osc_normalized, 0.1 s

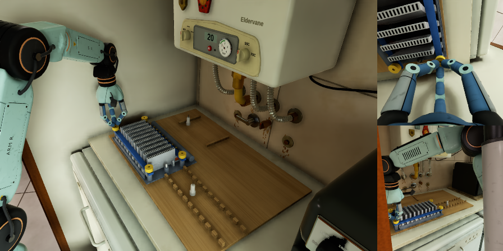R 371 297 86, 1 -3 -100, -75 66 -3, 5, tips 0 -10 146, 9 5 147, -9 5 147. Base. Camera 119 -526 580, 50 69 -53, 82 -58 1

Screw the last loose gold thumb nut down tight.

[0.000, 0.000, -0.017, -0.003, 0.008, 0.151, 0.93, 0.000, 0.000, 0.000, 0.000, 0.000, 0.000, 0.000, 0.000, 0.000, 0.000, 0.000, 0.000]
